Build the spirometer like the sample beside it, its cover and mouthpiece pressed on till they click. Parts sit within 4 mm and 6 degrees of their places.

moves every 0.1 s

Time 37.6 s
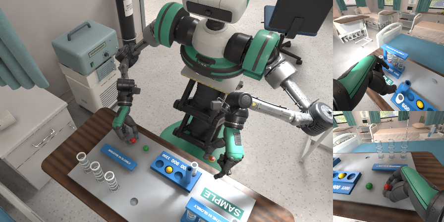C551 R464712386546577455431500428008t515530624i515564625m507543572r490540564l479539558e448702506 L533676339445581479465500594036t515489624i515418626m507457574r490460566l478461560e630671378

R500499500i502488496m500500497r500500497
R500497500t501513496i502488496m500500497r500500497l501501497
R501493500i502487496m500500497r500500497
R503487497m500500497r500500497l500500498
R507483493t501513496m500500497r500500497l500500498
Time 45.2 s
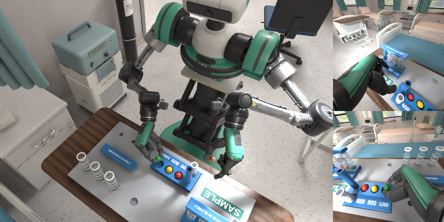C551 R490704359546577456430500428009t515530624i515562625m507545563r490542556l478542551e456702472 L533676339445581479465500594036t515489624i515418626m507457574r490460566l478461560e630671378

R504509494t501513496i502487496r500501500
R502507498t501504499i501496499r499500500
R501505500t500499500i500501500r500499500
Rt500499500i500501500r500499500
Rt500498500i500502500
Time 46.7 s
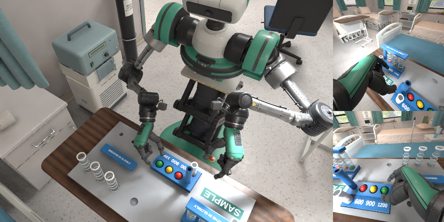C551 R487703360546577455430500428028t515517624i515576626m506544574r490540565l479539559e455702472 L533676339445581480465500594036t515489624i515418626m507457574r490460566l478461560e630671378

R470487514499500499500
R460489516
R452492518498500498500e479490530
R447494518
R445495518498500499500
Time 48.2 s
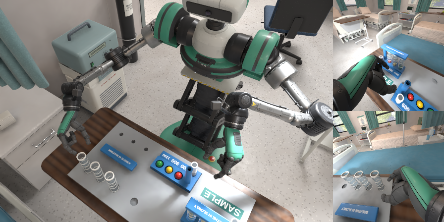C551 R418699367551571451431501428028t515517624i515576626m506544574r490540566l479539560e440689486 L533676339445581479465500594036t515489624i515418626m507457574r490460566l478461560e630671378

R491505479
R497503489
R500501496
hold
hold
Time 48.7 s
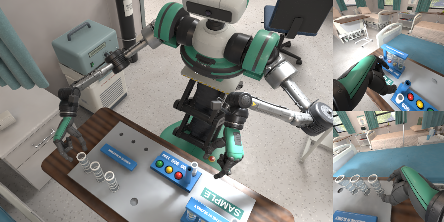C551 R416700363551571451430500428028t515517624i515576626m506544574r490540566l479539560e441688480 L533676339445581479465500594036t515489624i515418626m507457574r490460566l478461560e630671378

hold
R503503497
R506505494499500500500
R509509491
R511510489
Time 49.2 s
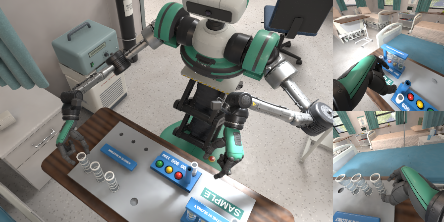C551 R419702360551571450430500428028t515517624i515576626m506544574r490540566l479539560e442689479 L533676339445581479465500594036t515489624i515418626m507457574r490460566l478461560e630671378

R512511489
R511510489t501504500i500496500
R508509492t501506500i500494500
R506506494
R504502497t500505500i500494500
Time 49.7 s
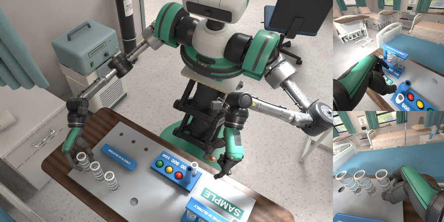C551 R424707356551571450430500428020t515522625i515571626m506544574r490540566l479539560e444691476 L533676339445581479465500594036t515489624i515418626m507457574r490460566l478461560e630671378

Rt500504500i500494500
R500499500t500504500i500494500
Rt500505500i500493500
Rt500505499i500494498
Rt501512497i502486496m500500498r500501498l500500498
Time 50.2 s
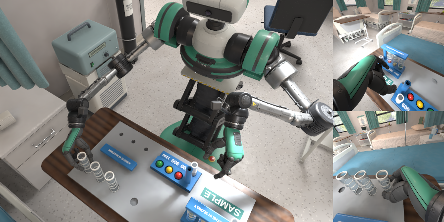C551 R424707356550570450430499428015t515525625i515566626m506544574r490540566l479539560e444691475 L533676339445581479465500594036t515489624i515418626m507457574r490460566l478461560e630671378

Rt501520494i503480493m500500497r500500497l501500497
Rt501522493i503479493m500500497
Rt501523493i503478492m500500497r500500497l501501497
R500497500t502522493m500500497r500500497e497496501
R500494501m500500497l500500498
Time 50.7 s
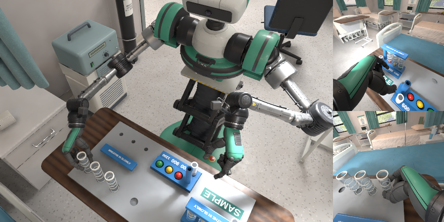C551 R424706356550571450430499429013t515526624i515565625m507544569r491540561l479540555e444691475 L533676339445581479465500594036t515489624i515418626m507457574r490460566l478461560e630671378

R502487503m500500497r500500497l500500498
R506483505
R512478510m500500497r500501497l500501498
R519479517
R527482524m500500497r499501498l500501498
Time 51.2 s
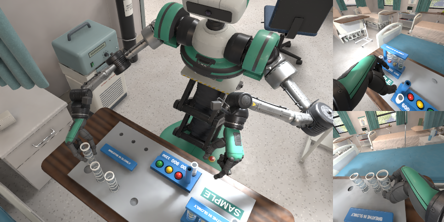C551 R429697361550571450430499429013t515526624i515565626m507544565r491541558l479541552e442690480 L533676339445581480465499594036t515489624i515418626m507457574r490460566l478461560e630671378

R535486527
R542491523
R546495514m500501499r500502499l500501499
R550498501501499499500
R552499491
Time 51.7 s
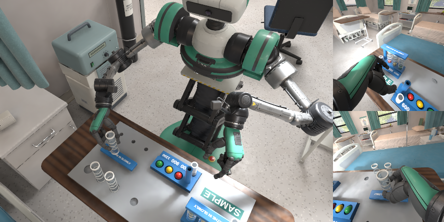C551 R452694368550570450430500429014t515526624i515565626m507545563r490543556l478542551e442694488 L533676339445581479465500594036t515489624i515418626m507457574r490460566l478461560e630671378

R554499484
R554499481
R554499479500499500500
R554499480e517504469
R554500480
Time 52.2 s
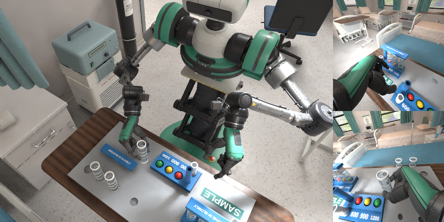C551 R479693358551570450430500428014t515526624i515565625m507545563r490543556l478542551e450698474 L533676339445581479465500594036t515489624i515418626m507457574r490460566l478461560e630671378

R553500480
R552501481
R549501482501500500500
R542502485
R533504488e516499483
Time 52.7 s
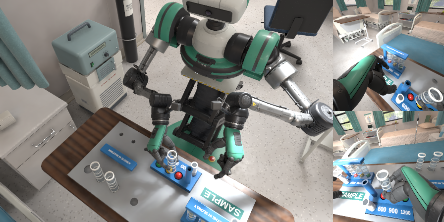C551 R504694349551571451430500428014t515526624i515565625m507545563r490543556l478542551e462699459 L533676339445581479465500594036t515489624i515418626m507457574r490460566l478461560e630671378

R521505492
R512505495
R505504498
hold
hold
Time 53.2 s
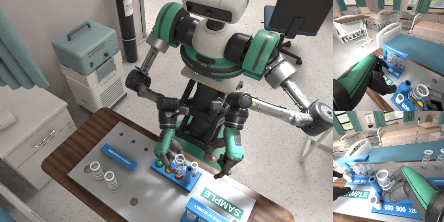C551 R508696347551571451430500428014t515526624i515565625m507545563r490543556l478542551e466699457 L533676339445581479465500594036t515489624i515418626m507457574r490460566l478461560e630671378

hold
R500500500
R500501500
R500502499
R499503499
R499504499499500500500
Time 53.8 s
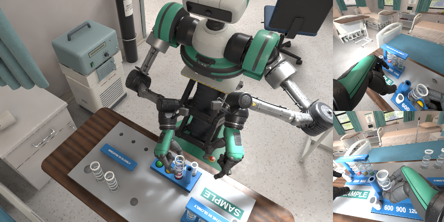C551 R508697346551571451430500428014t515527624i515565625m507545563r490543556l478542551e466699457 L533676339445581479465500594036t515489624i515418626m507457574r490460566l478461560e630671378

R499505499
R500505499
R500505500
R500505500
R499505500
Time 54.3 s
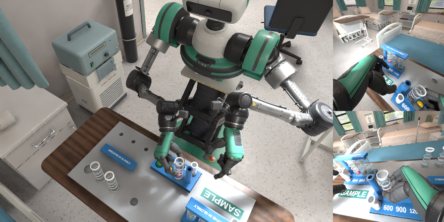C551 R508700346551570450430499428014t515527624i515565625m507545563r490543556l478542551e466701458 L533676339445581479465500594036t515489624i515418626m507457574r490460566l478461560e630671378

R500505500
R500506500
R500505500
R500504500
R500503501
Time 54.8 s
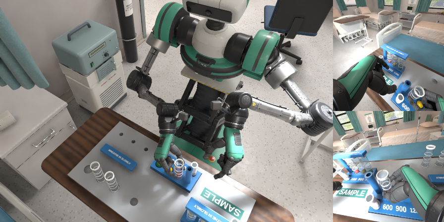C551 R508703346551570450430499428014t515527624i515565625m507545563r490543556l478542551e466702459 L533676339445581479465500594036t515489624i515418626m507457574r490460566l478461560e630671378

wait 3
R500500500t501511497i502488497
R500501500t499500500i500499500
Rt500499500i500501500
Rt500499500i500502500
R498500502t500499500i500502500
R495498504t500498500i500502500
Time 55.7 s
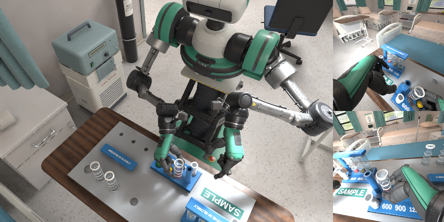C551 R507703346551570450430499428018t515524624i515568626m507545563r490543556l478542551e466702459 L533676339445581480465499594036t515489624i515418626m507457574r490460566l478461560e630671378

R491494508t500492500i500509500m500499504r500500503l500498503
R487491512m500500506r500499504l500499503
R479491515t500495500i500506500m500500506r500498507l501498506e483497514
R471492517t500499500m499500506l500500504e479496518
R461493517m499499505r500501503l500500503e476495522
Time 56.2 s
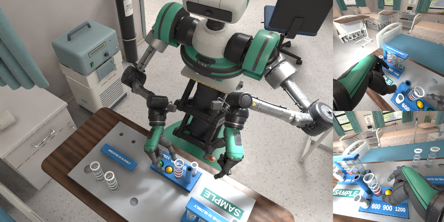C551 R497700353551570450430499428029t515517624i515577626m506544571r490541563l478540557e460701465 L533676339444581480465500594036t515489624i515418626m507457574r490460566l478461560e630671378

R455495517m500499504r500500502l500500502
R450495517r500500502
R449496517m500500501r500499503
R448497517r500499501l501500501
R448497517r500499501e480488527
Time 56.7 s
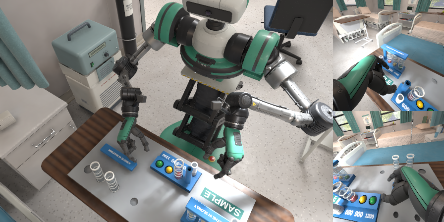C551 R471698362551570450430500428028t515517624i515577626m506544574r490540566l479540559e448698479 L533676339444581480465499594036t515489624i515418626m507457574r490460566l478461560e630671378

R448496517l500499501e481486526
R448496516500500501500l500499501e484486524
R449497513e487488519
R450499508
R453501498
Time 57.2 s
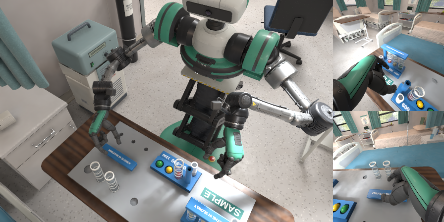C551 R445697368551571451431500428028t515517624i515577626m506544574r490540566l479539560e441692490 L533676339445581479465500594036t515489624i515418626m507457574r490460566l478461560e630671378

R457502487500501500500
R465504476
R473506470
R483506472
R490506478
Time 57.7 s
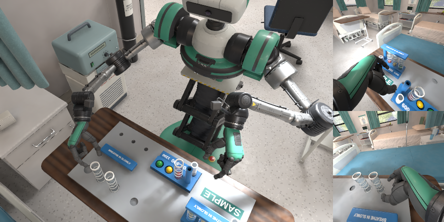C551 R430700356551571451431500428028t515517624i515577626m506544574r490540566l479539560e442689478 L533676339445581479465500594036t515489624i515418626m507457574r490460566l478461560e630671378

R496503487
R500501495
R501500499
hold
hold
R503502498
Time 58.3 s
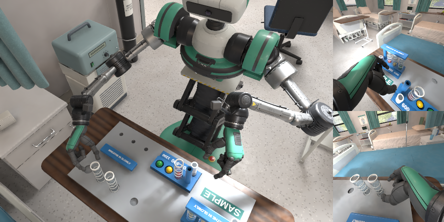C551 R430700354550571451430500428028t515517624i515577626m506544574r490540566l479539560e443688475 L533676339445581479465500594036t515489624i515418626m507457574r490460566l478461560e630671378

R506505495
R509508491
R511510489500500499500
R512511488
R511510489t500503500i500496500
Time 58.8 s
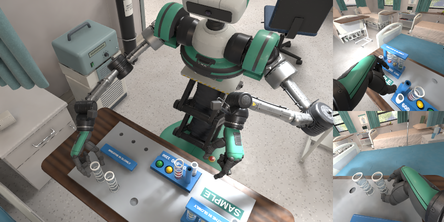C551 R434704349551571451430500428028t515517624i515577626m506544574r490540566l479539560e445690471 L533676339445581479465500594036t515489624i515418626m507457574r490460566l478461560e630671378

R508508492t500505500i500493500
R507505494t500505500
Rt500505500i500493500
Rt500504500i500493500
Rt500504500i500493500
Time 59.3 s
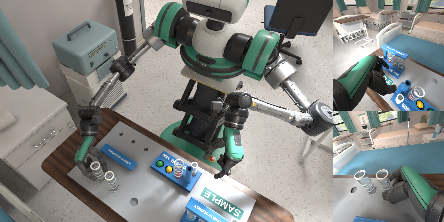C551 R437707347551571451430500428017t515524625i515568626m506544574r490540566l479539560e447690469 L533676339445581479465500594036t515489624i515418626m507457574r490460566l478461560e630671378

Rt500504500i501492499
Rt500505499i501493498
Rt501513496i502486495m500500498r500500498l500501498
Rt502522494i503480493m500500497r500500497l501500497
Rt502523493i503479492m500500497l501500497
